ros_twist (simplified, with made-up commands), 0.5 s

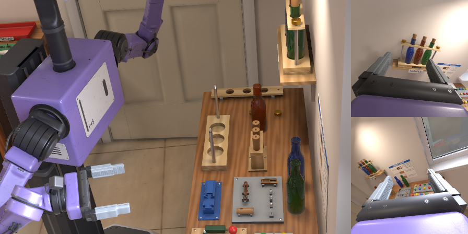R 420 -424 406, 87 49 -7, 45 -85 -26, 94. L 406 436 491, 100 6 -7, 6 -100 5, 94. Base. Camera 961 -1228 1288, -34 73 -60, 93 33 -13

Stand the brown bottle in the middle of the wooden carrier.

right_twist: {linear: {x: 0.002, y: 0.003, z: 0.000}, angular: {x: 0.00, y: 0.00, z: 0.00}}
right_gripper: {position: 0.094}
left_twist: {linear: {x: -0.003, y: 0.002, z: -0.001}, angular: {x: 0.00, y: 0.00, z: 0.00}}
left_gripper: {position: 0.094}
cmd_vel: {linear: {x: 0.050, y: 0.006}, angular: {z: 0.474}}
